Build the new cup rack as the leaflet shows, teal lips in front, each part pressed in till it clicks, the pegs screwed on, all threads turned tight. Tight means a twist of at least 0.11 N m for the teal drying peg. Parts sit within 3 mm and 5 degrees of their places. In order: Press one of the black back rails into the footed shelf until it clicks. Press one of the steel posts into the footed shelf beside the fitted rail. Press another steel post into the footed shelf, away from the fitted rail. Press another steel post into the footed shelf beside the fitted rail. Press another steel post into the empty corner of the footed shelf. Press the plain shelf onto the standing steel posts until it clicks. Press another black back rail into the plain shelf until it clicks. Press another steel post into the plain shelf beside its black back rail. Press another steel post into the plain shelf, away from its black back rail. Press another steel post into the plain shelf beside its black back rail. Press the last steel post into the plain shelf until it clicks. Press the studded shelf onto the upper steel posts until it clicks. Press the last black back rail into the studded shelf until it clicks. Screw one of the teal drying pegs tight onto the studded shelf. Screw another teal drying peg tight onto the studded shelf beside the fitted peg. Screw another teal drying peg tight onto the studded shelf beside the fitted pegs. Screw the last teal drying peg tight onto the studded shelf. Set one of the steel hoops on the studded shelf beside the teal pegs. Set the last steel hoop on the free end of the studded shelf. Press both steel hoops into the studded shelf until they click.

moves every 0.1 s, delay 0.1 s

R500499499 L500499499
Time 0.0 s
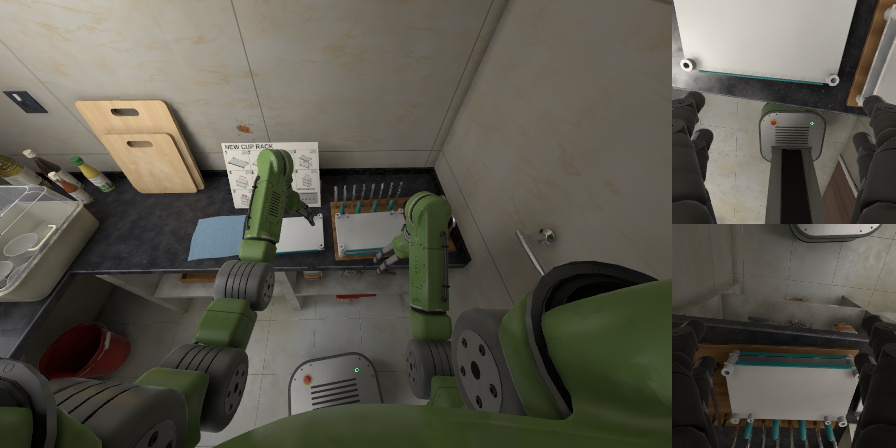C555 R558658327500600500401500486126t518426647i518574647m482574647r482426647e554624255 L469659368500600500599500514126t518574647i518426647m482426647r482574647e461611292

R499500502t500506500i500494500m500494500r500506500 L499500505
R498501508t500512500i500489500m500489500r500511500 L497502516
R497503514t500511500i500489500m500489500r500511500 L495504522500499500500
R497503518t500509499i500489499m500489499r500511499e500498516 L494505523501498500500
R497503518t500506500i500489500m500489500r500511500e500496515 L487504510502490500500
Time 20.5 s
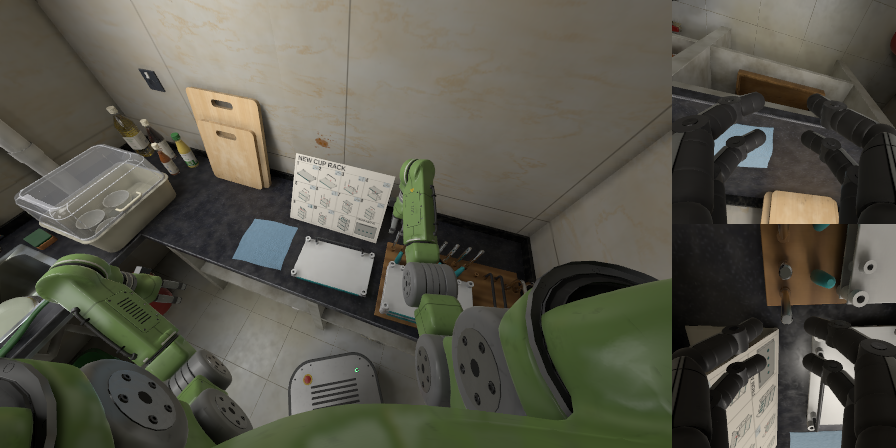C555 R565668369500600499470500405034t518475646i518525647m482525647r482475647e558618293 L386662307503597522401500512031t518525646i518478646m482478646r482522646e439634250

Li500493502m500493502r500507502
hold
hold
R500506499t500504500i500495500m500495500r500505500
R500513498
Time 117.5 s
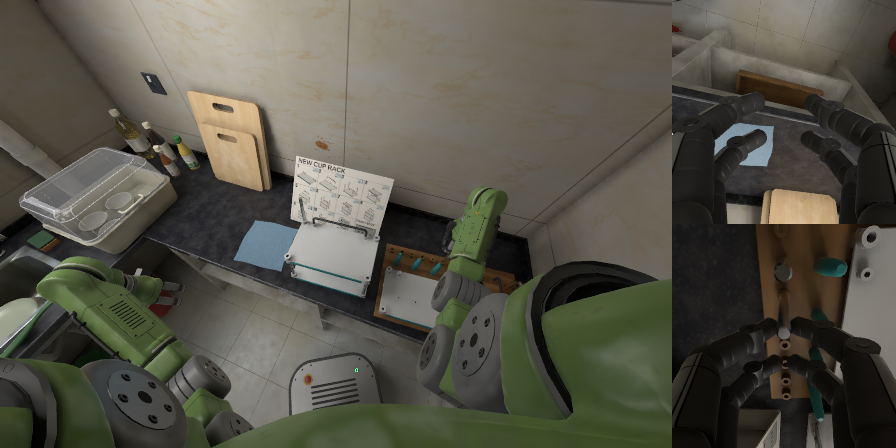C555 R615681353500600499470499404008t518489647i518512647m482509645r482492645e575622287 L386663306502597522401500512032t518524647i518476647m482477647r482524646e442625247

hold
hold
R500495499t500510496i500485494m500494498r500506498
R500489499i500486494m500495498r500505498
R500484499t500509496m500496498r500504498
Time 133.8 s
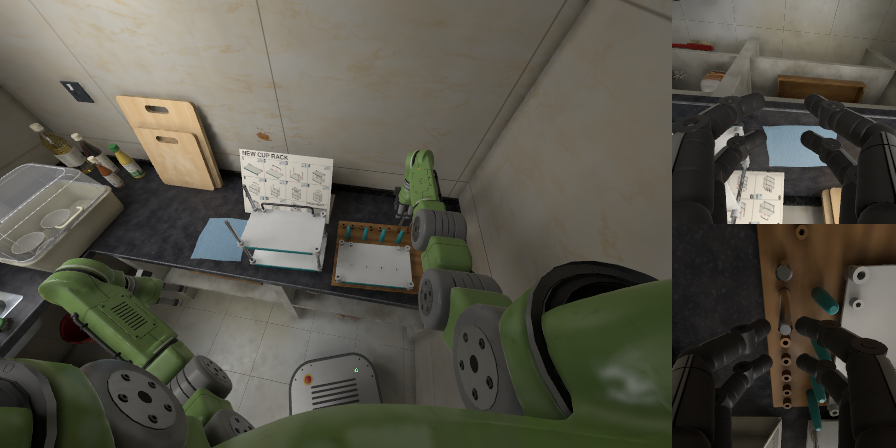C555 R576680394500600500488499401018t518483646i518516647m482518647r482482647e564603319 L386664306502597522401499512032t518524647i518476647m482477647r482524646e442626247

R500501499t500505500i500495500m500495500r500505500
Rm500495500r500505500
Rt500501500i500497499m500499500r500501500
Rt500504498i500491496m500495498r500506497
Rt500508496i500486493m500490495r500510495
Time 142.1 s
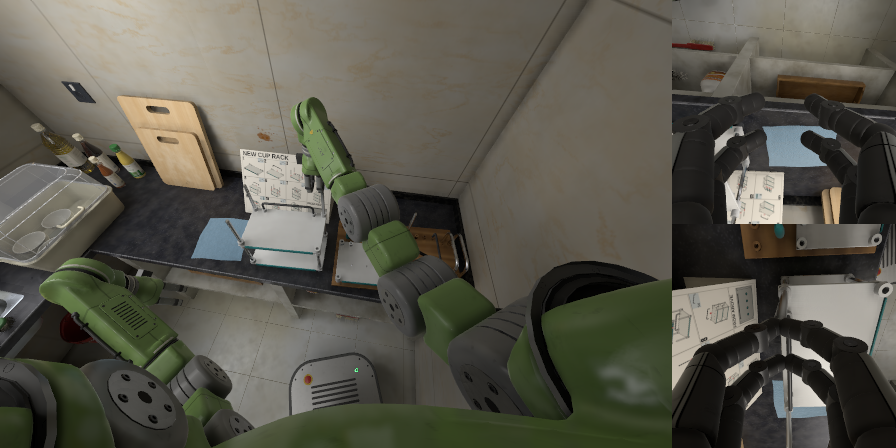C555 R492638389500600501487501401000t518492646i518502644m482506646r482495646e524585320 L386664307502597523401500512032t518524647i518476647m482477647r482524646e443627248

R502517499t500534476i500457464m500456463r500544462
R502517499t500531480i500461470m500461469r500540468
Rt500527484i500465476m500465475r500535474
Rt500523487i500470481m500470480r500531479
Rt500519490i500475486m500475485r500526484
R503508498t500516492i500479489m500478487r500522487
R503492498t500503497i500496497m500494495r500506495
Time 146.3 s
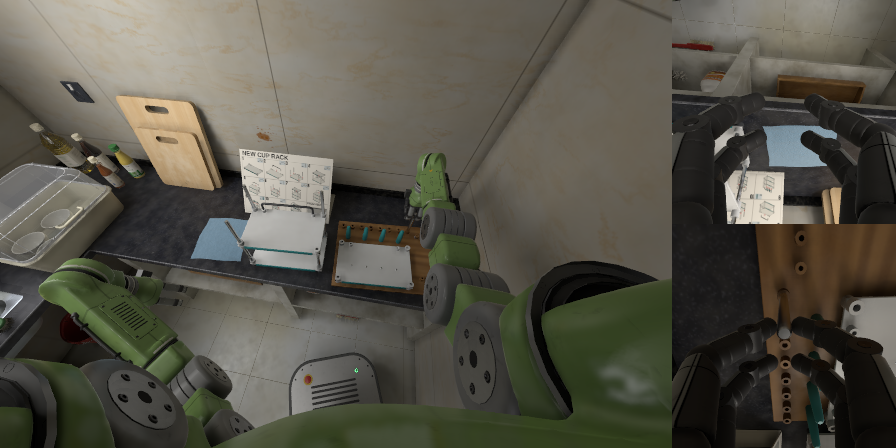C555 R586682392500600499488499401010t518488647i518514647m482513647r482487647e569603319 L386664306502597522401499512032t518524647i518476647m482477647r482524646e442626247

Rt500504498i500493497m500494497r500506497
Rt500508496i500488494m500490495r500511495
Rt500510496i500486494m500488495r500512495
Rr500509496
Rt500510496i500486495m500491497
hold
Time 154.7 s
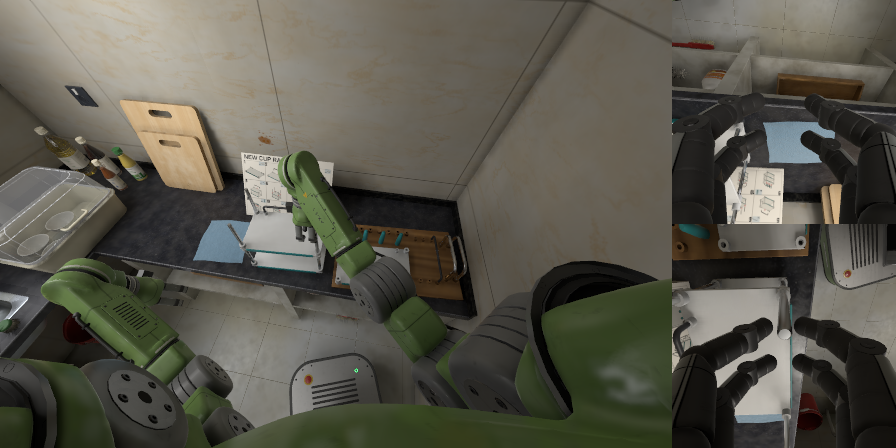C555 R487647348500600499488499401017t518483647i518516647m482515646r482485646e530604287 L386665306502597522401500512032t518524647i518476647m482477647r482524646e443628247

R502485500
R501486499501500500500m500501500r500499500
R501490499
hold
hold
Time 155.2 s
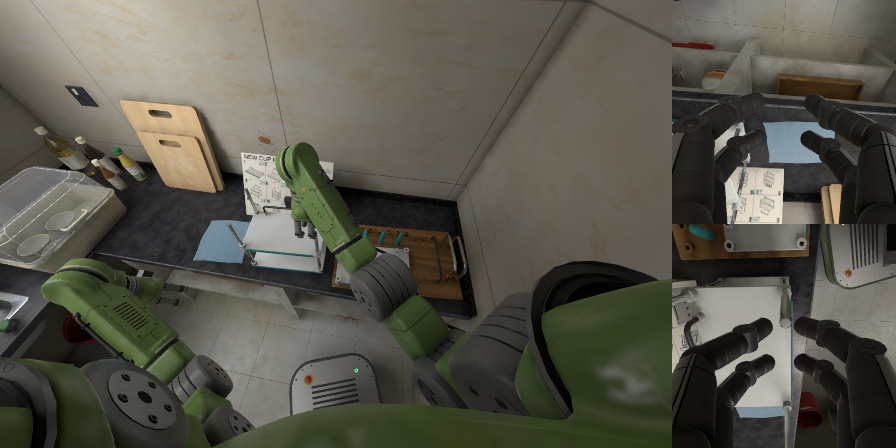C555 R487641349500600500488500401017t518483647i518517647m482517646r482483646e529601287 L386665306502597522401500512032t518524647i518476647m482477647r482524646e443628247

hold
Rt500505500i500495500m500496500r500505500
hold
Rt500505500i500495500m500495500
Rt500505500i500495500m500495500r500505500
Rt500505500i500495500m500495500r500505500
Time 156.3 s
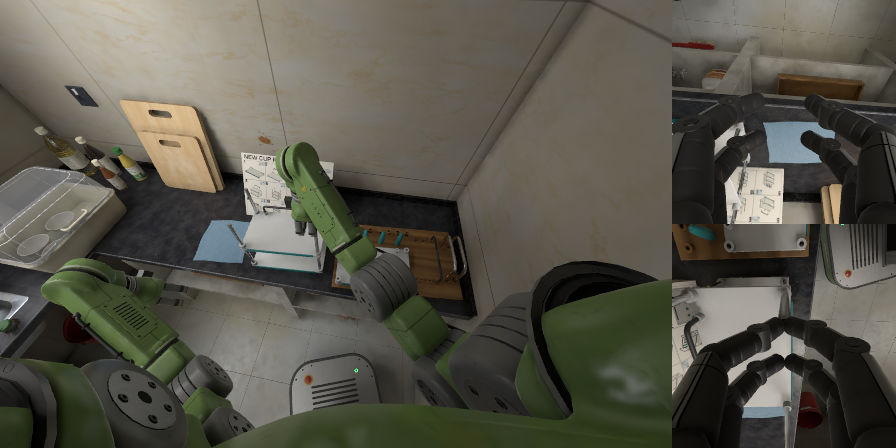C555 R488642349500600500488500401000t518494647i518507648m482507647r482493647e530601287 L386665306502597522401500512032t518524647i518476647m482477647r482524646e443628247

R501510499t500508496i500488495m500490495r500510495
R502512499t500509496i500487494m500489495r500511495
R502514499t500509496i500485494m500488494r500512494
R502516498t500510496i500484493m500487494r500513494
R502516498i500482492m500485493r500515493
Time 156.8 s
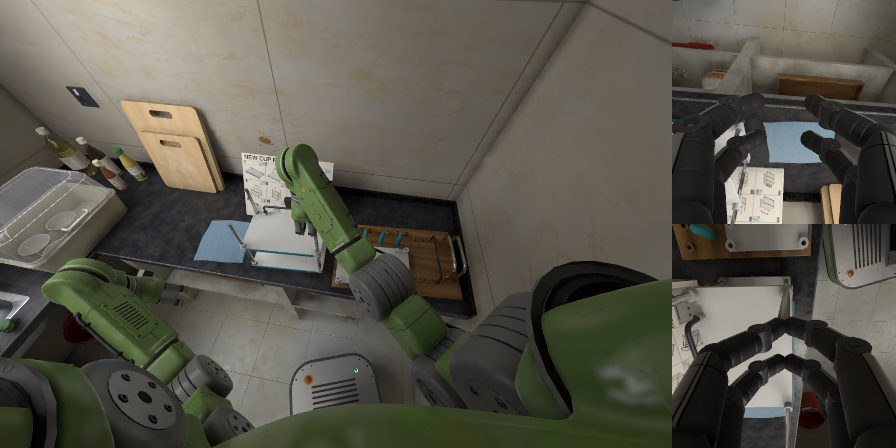C555 R487642350500600501488501401000t518495646i518508647m482506646r482495646e529602289 L386665307502597523401500512032t518524647i518476647m482477647r482524646e442628249

Rt500511495i500481491m500484492r500516492
R502516499t500512494i500479490m500483491r500517491
Rt500513494i500478490m500482491r500518491
Rt500514494i500477489m500481490r500519490
R503506500t500511494i500480490m500484491r500516491 L509502503
R503488500498499501500t500499498i500494496m500497496r500502496 L523505505499498500500
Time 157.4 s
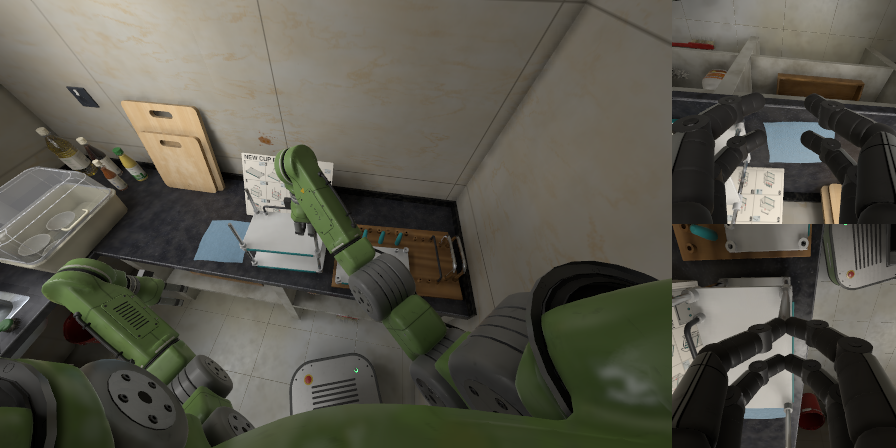C555 R487643350501600501488501401000t518496646i518508647m482506646r482495646e529602289 L386665307502597523401500512032t518524647i518476647m482477647r482524646e442628249

R512477507499496501500t500485500i500510499m500513500r500487500 L539509508498496499500
R527476516500491501500t500481501i500517501m500518501r500481501 L554512510497495499500
R543492519500486501500r500483502 L564514510497495499500
R553508518500484501500 L566514510498495499500
R557522514500483500500 L565515510498494499500
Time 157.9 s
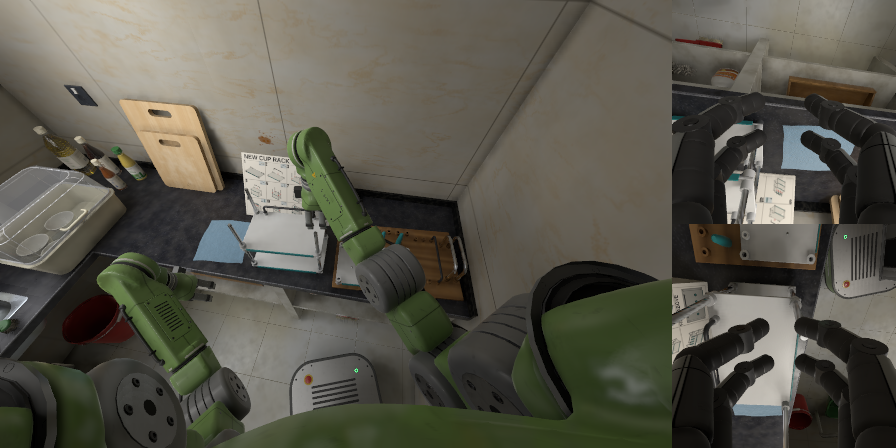C555 R497636354500600500500500400025t518479646i518519646m482520646r482480646e533595289 L407670309501598519400500505032t518524647i518476647m482477647r482524646e453631241

R556530512500482499500i500502500 L564516511498494499500
R554535509500482499500e521522496 L563517512497494498500e503505492
R552538507500482500500 L563517513497494498500e499503495
R551540505500482500500 L564516513497494498500
R551540503500482499500 L565516512497495498500
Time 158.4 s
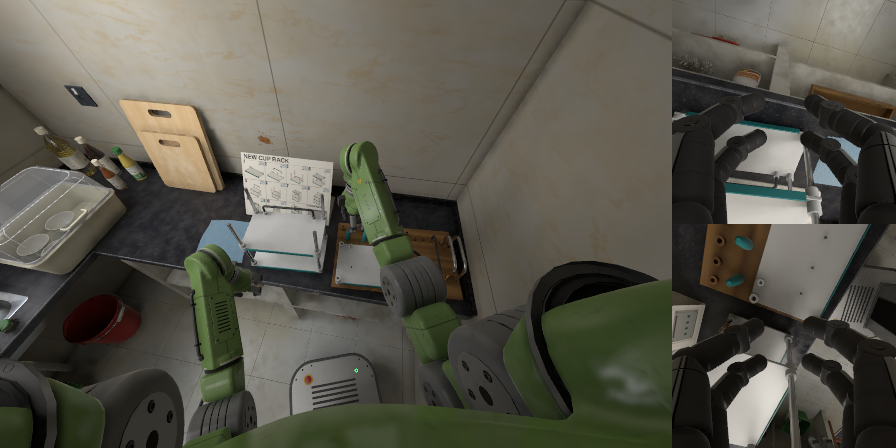C555 R525651360500600499531499405031t518476646i518524647m482524647r482476647e544603288 L440677316500599514400501494032t518524647i518476647m482477647r482524646e457634234

R550541502500482499500 L564516512498495499500
R549542502501482500500 L564517512498494499500
R548542502501482500500 L563518514497494498500
R548543501500482500500 L562519516497494498500
R547544501500482499500 L561520519497494498500
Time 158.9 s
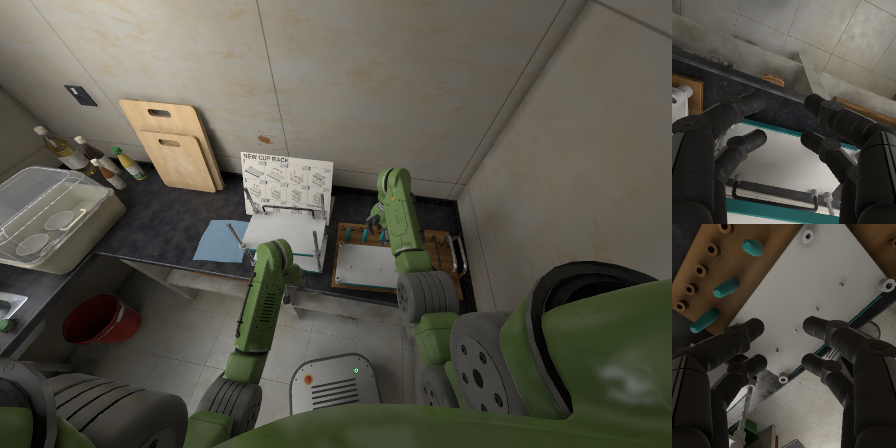C555 R551673362500600499560499420032t518476646i518524647m482524647r482476647e553612285 L473686322499600508401501484032t518524647i518476647m482477647r482524646e457637242

R547544502501482499500 L559521522497494499500
R545543501501482500500 L554523526497494499500
R542539502501484500500 L548524529497495499500
R534532502501486499500 L536521527498496499500
R525523502501490499500 L523516522499497499500
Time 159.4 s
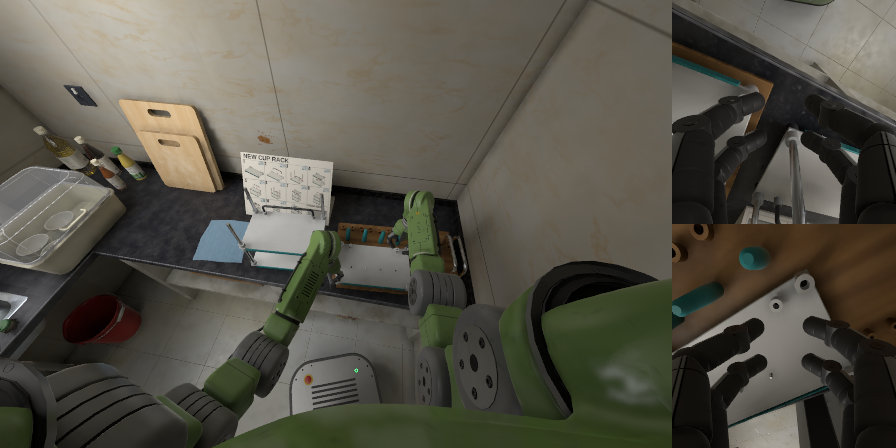C555 R575695362500600498582499443032t518476646i518524647m482524647r482476647e560618289 L501698333499600502404499474032t518524647i518476647m482477647r482524646e468636262

R514513500501494499500 L511510514499498498500
R505504499
L499499501
R498498498500500500500
hold
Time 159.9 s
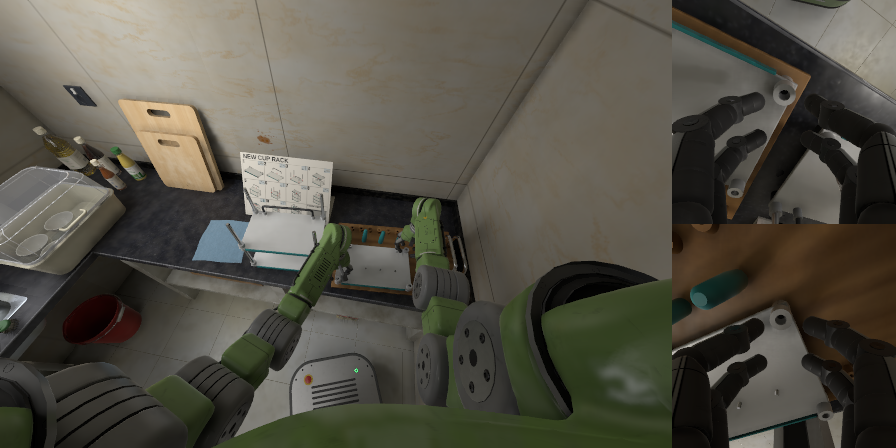C555 R582702363501600499588498452032t518476646i518524647m482524647r482476647e563619291 L508703339500600500404500471032t518524647i518476647m482477647r482524646e473633270

hold
R499505500 L499505500
R497510500501501501500 L499510500
R497512499 L498512499500499500500
R498511499 L499510499
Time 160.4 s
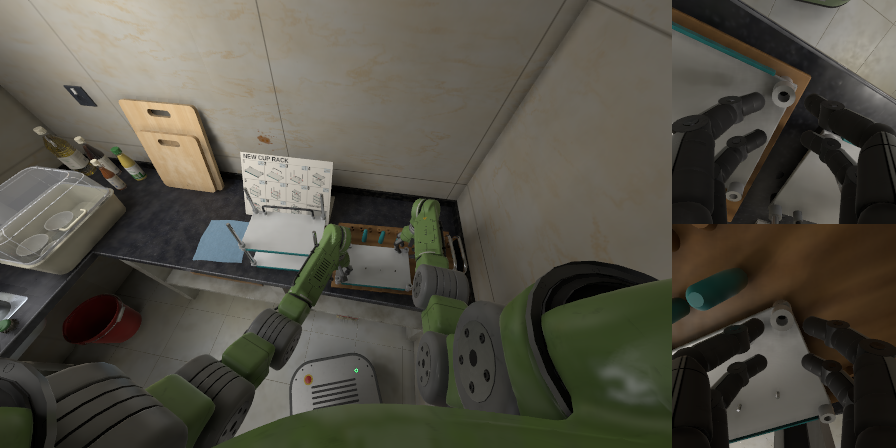C555 R582705363500600499588499452032t518476646i518524647m482524647r482476647e563620291 L508705339500600500404500471032t518524647i518476647m482477647r482524646e473633271

R498510498 L499509499
R498508498 L500507499
R499504499 L499504499
L499501499
R500499499
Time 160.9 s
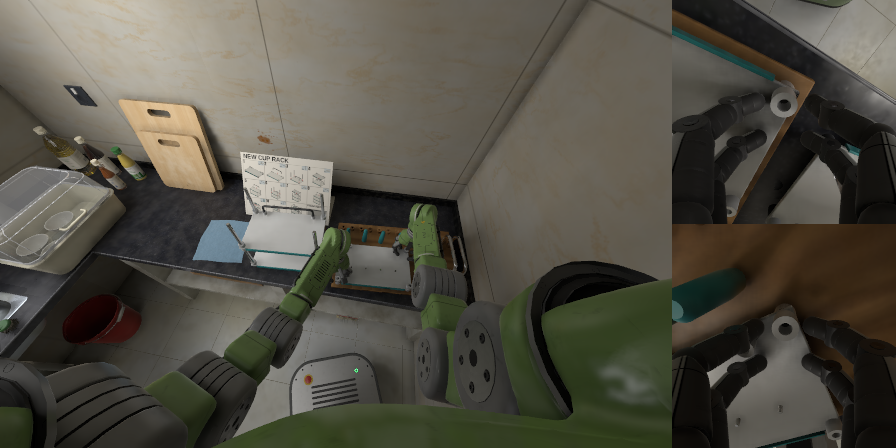C555 R581710363500600499587500451032t518476646i518524647m482524647r482476647e563621292 L508710339500600500405500470032t518524647i518476647m482477647r482524646e473634271

hold
Li500500499
hold
R498499499
hold
Li500500501
Lm500499500
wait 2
Rt500505500i500494500m500494500r500506500 Lt500494500i500506500m500506500r500495500
Rt500511500i500488500m500489500r500511500 Lt500488500i500511500m500512500r500489500
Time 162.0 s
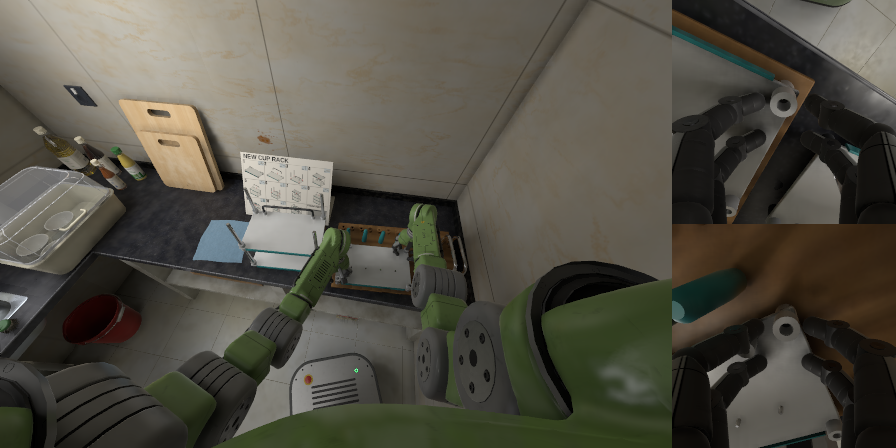C555 R581710363500600499587500451032t518476646i518524647m482524647r482476647e563621292 L508710339500600500405500470032t518524647i518476647m482476647r482524646e473634271

Rt500512500i500487500m500488500r500512500 Lt500487500i500513500m500512500r500488500
Rt500501500i500496499m500497499r500503499 Lt500498499i500504499m500503499r500497499
Rt500501498i500492496m500495497r500505497 Lt500495497i500508496m500506497r500495497
Rt500506496i500486493m500491495r500509495 Lt500491495i500514493m500510495r500491495
Rt500509495i500486493m500489494r500511494 Lt500488495i500516493m500513494r500487495
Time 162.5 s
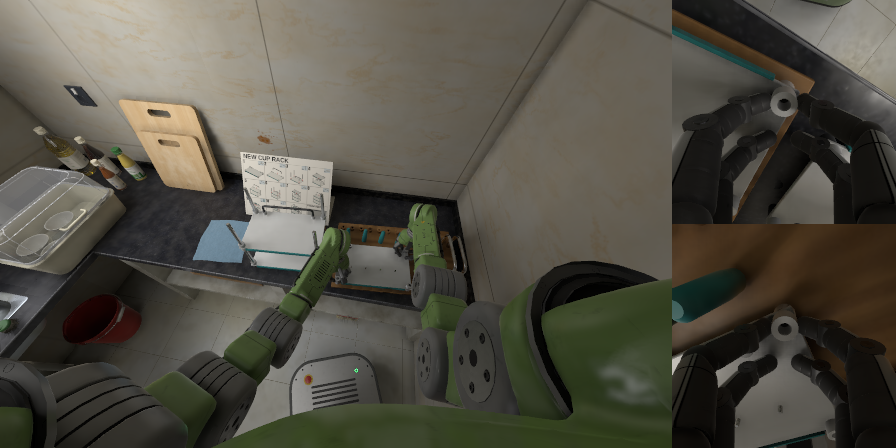C555 R581710363500600499587500451018t518483647i518517647m482514646r482486646e563621292 L508710339500600500405500470017t518517647i518483647m482486646r482514645e473634272

Rt500512496i500485494m500489496r500511496 Lr500490496
Lt500488496i500516494
R499498498m500495499
Rt500510496i500484494m500495498
hold
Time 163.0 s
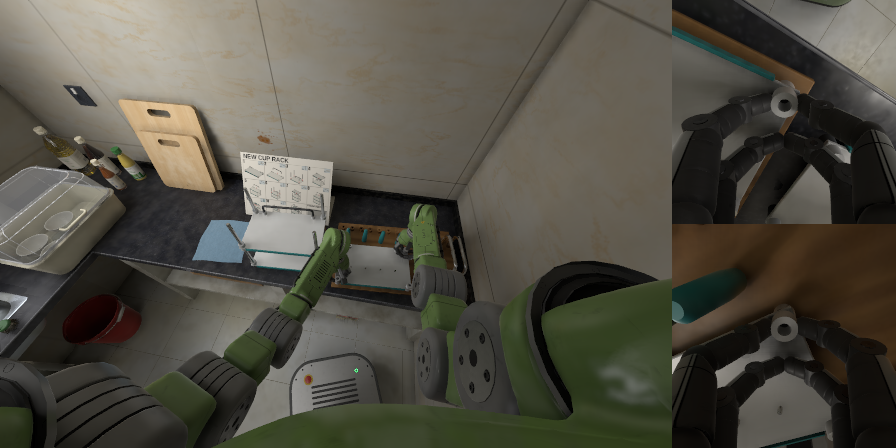C555 R581710363500600499587500451015t518485646i518516646m482506643r482494643e563621292 L508710339500600500405500470015t518515647i518484646m482494642r482506642e473634271

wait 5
R499493499 L499493498
R499487499 L499488498
R499482499 L500482499
R499479498 L500478499
R499472499 L500472499
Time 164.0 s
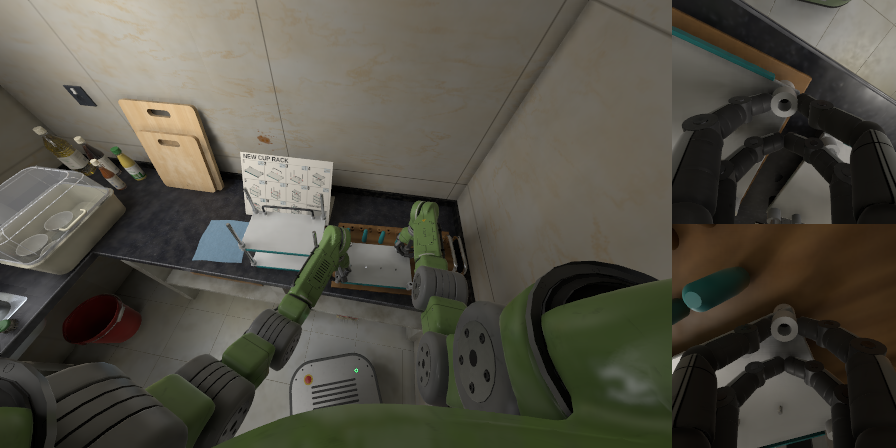C555 R581705363500600500587500451015t518485646i518516646m482506643r482494643e563621291 L508705339500600500405500470015t518515647i518484646m482494642r482506642e473634270

R500468499e500487497 L500468499e500497502
R505462502e500491501 L506462502e504490506
R511458504e505483504 L511459504e504492506
R513454507 L514454507
R512453507500500500500 L513453508
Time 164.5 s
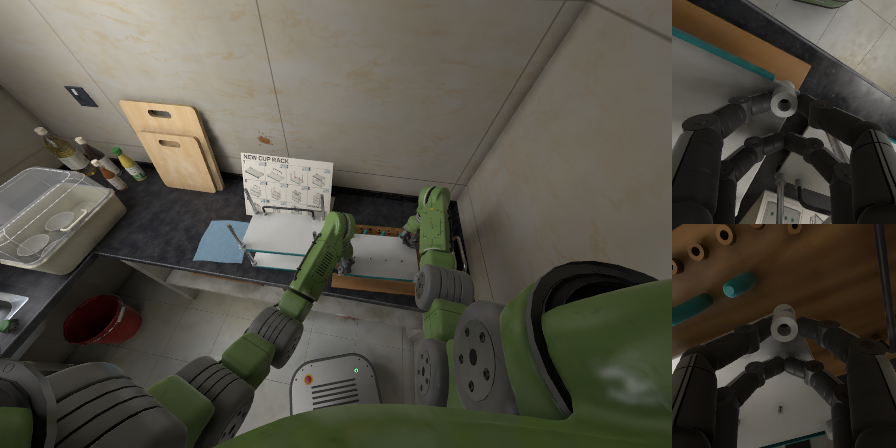C555 R584687364500600500587500451015t518485646i518516646m482506643r482494643e564616290 L511688340500600501405500470015t518515647i518484646m482494642r482506642e474632271

R510451509 L510450510
R506451510 L506451510
R501451511 L501450511
R496451512 L496451512
R490452512 L490452513
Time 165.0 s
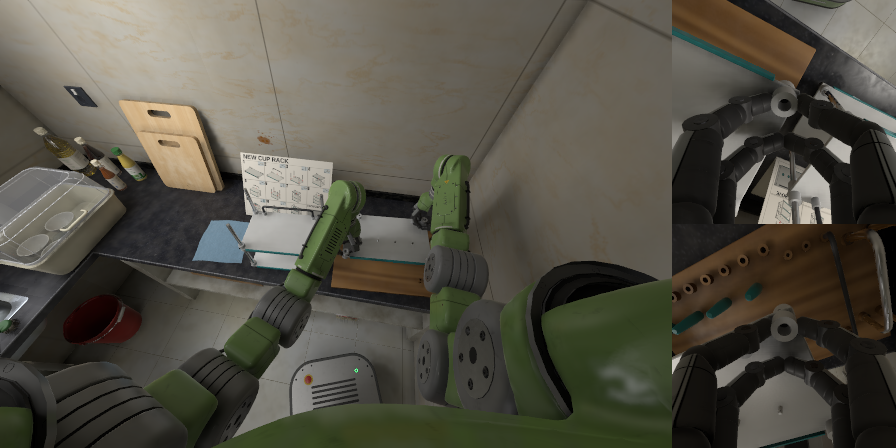C555 R587663370500600500587500451015t518485646i518516646m482506643r482494643e566604294 L514663346500600500405500470015t518515647i518484646m482494642r482506642e478622279

R484454513 L484454514
R477457513 L477457514
R470461513 L471462513
R464467512 L465467512
R460472511e486491515 L460472511
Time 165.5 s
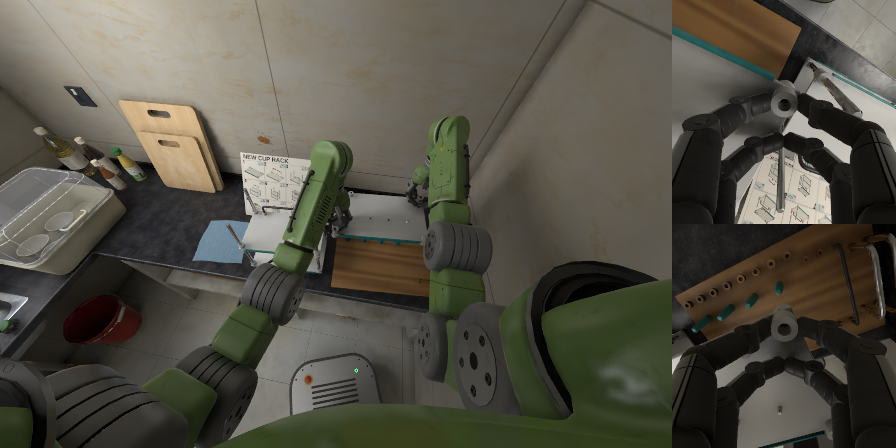C555 R577641377500600500587500451015t518485646i518516646m482506643r482494643e563592301 L504641354500600500405500470015t518516647i518484646m482494642r482506642e477607286

R456477510 L456477510
R454481509 L454482509
R452486507 L452486508
R451489506 L451489506
R450492504 L450492504
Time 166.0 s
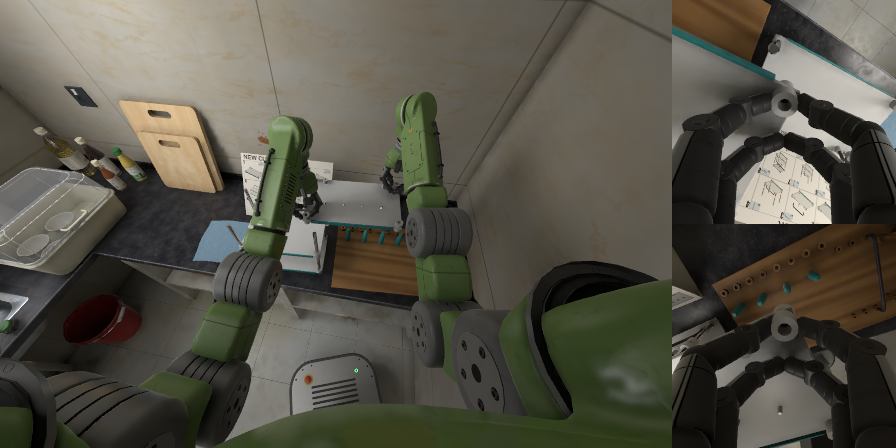C555 R555632383500600500587499451015t518485646i518516646m482506643r482494643e555588307 L482632360500600500405500470015t518516647i518484646m482494642r482506642e468598289

R450493503 L450495503
R450496501 L450497502
R450498500 L449499501
R450499499 L449500500500501501500
R450499499 L450501499
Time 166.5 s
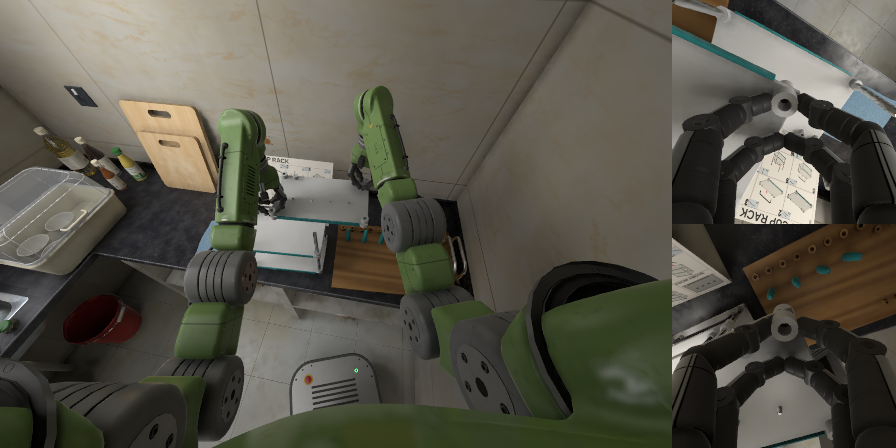C555 R529630385501600499587499451015t518485646i518516646m482506643r482494643e544586311 L456630362500600500405500470015t518515647i518484646m482494642r482506642e457595289

R451501497 L450503497
R451503495 L450503496t500487494
R452503494 L452504494
R454502493 L454503493
R462502492 L462503492
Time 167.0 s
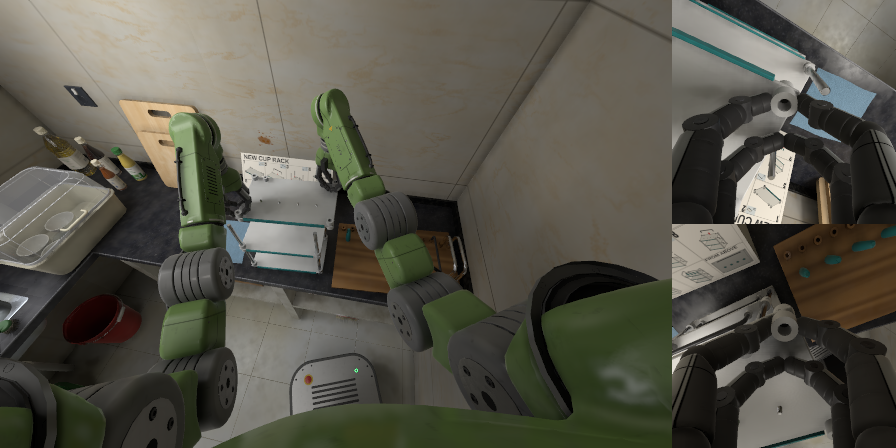C555 R503632385501600499587499451015t518485646i518516646m482506643r482494643e531586313 L430632361500600500404500471015t518515646i518484646m482494642r482506642e446595289

R473501493 L472502494
R487500495 L486500496
R497499497
hold
hold
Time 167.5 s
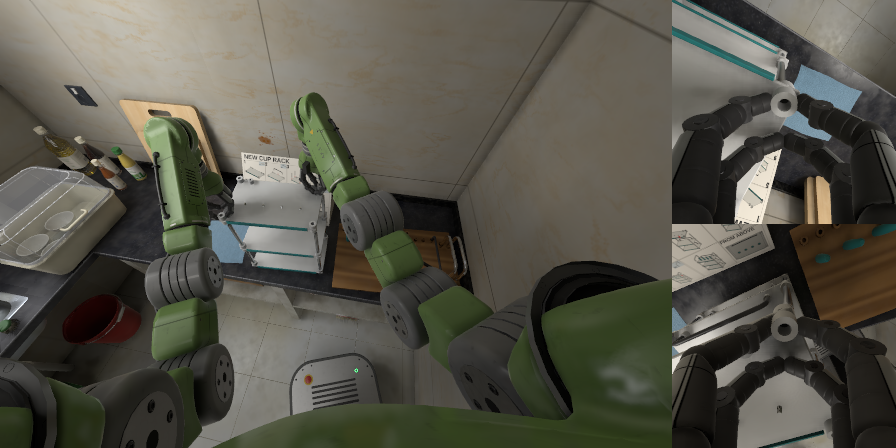C555 R493633383501600500587499451015t518485646i518516646m482506643r482494643e525586314 L420633360500600500404500471015t518515646i518484646m482494642r482506642e441596289

hold
hold
R501499498 L501499498
R502499498 L502499498
L503499498
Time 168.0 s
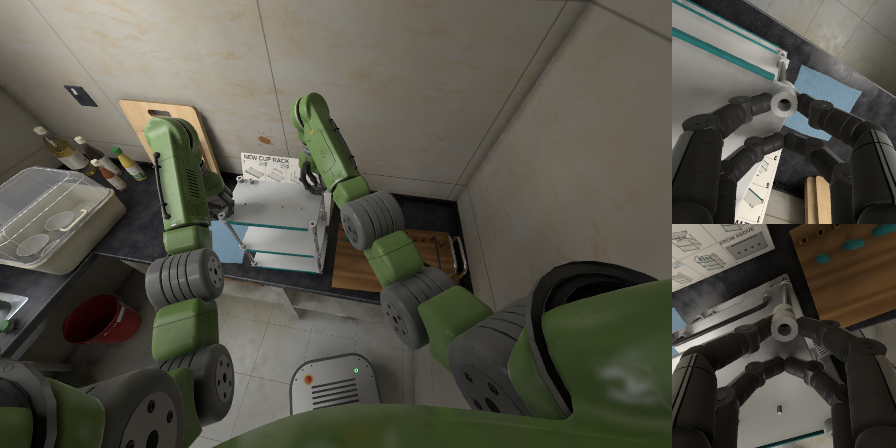C555 R493633383500600500587500451015t518485646i518516646m482506643r482494643e525586314 L420633360500600500404500471015t518515646i518484646m482494642r482506642e441596289

hold
hold
hold
R501500498 L501499498
R502502498 L502502498
R502504498 L502504498
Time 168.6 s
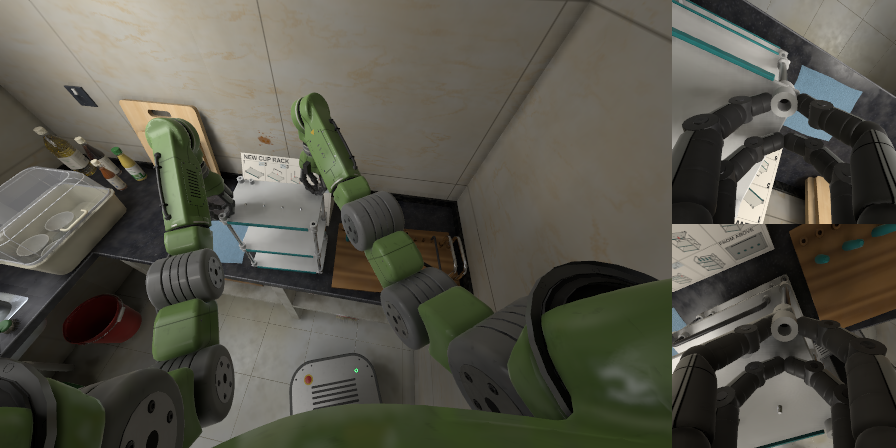C555 R494633383500600500587500451015t518485646i518516646m482506643r482494643e525586313 L421633360500600500404500471015t518515646i518484646m482494642r482506642e441596289

R503504498t500511496i500485495 L502505499500500499500
R502504498 L502504499
R502504499 L502504499e500502502
R501505499 L502504498e501501501
R501505498i500483494 L501504498
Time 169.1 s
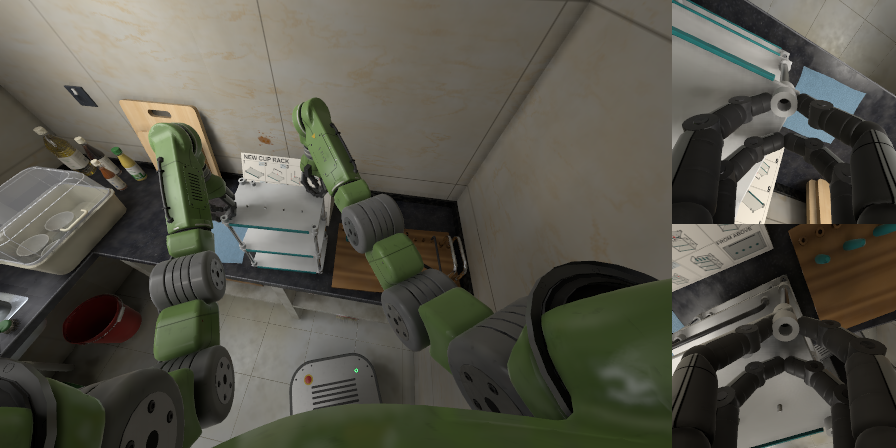C555 R494636383500600500587500451015t518486646i518517647m482506643r482494643e525588313 L421636360500600500404500471015t518515646i518484646m482494642r482506642e441598289

R501505497 L501504498
R501504498 L501504498e500502502
R501504499 L501504499
R502503499 L501503499
hold
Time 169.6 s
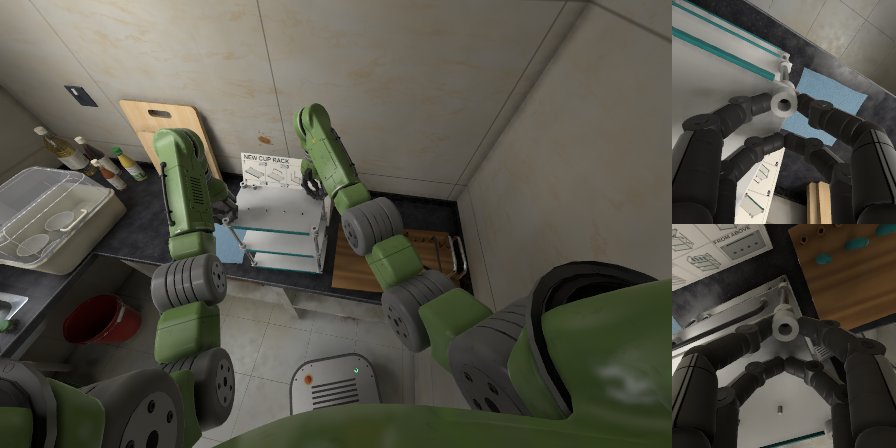C555 R494639383500600500587500451015t518486646i518517647m482506643r482494643e526590313 L421639360501600500404500471015t518515646i518484646m482494642r482506642e441599288

hold
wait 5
R502500499 L502500498
R502503499 L502503498
R502506499 L501505499
R502508499 L501507499
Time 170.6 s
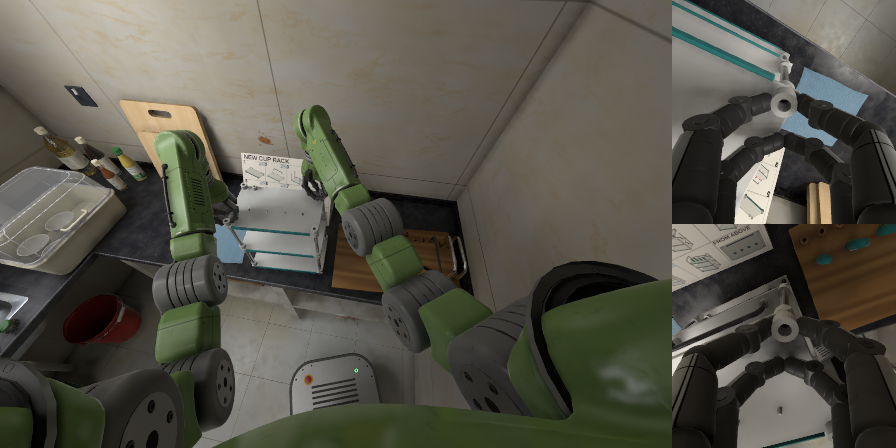C555 R494640383500600500587500451015t518486646i518517647m482506643r482494643e526591313 L421640360500600500404500471015t518515646i518484646m482494642r482506642e441600288

R502509499 L501509499
R502511499 L501509499
L501509499
R502510499 L501509499
hold
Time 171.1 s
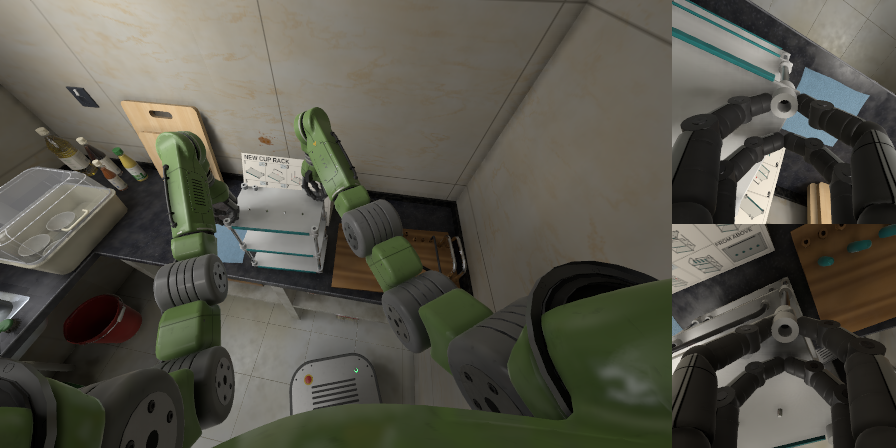C555 R494641384500600502587501451015t518486646i518517647m482506643r482494643e525592315 L421641361501600501404501471015t518515646i518484645m482494642r482506642e441601290

Lt500488495i500515495
hold
R502508499t500505498i500492497m500497499r500503499 L501506499t500494498i500508498m500503499r500497499
R502504499t500499500i500499500m500499500r500501500 L501500499t500499500i500500501m500501500r500499500
R502495499i500501500m500501500r500499500 L501494499t500501500i500499500m500499500r500501500
R502485499t500498500i500501500m500502500r500498500e500496502 L501488499t500502500i500499500m500498500r500502500e501489499
R508478497500504499500t500498500i500502500m500502500r500498500 L501483498t500502500i500499499m500498500r500503500
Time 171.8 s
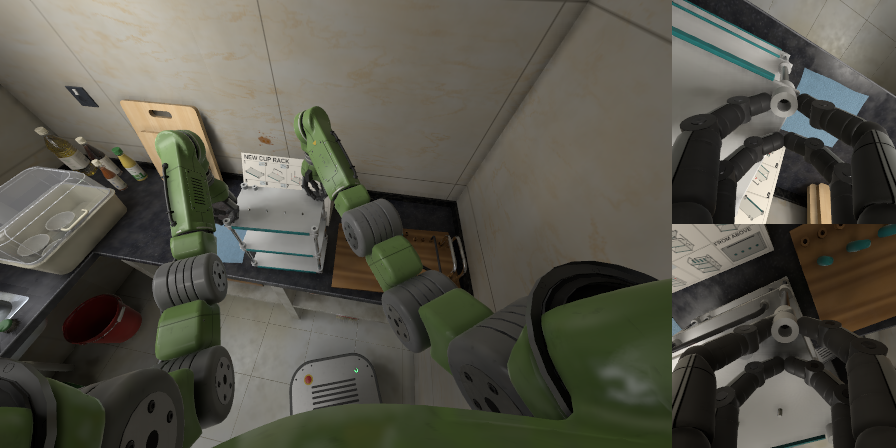C555 R494640384500600500587500451018t518484646i518518647m482507643r482493643e526591314 L421640360501600500404501471018t518517647i518483646m482493643r482507643e441600290

R518478494500512497500t500497500i500502500m500503500r500497500 L501480497t500503500i500498500m500497500r500503500
R533488490501521495500t500493501i500506500m500511502r500489502 L497482494502502501500t500506500i500494500m500489502r500510502
R548500487502529492500m500513503r500488503 L489485491503503500500m500487503r500512503
R558512485503534491500m500512503r500488503 L481492484503505500500i500496501m500488503r500511503
R559519484505536490500i500501500 L476498477504507500500r500507502
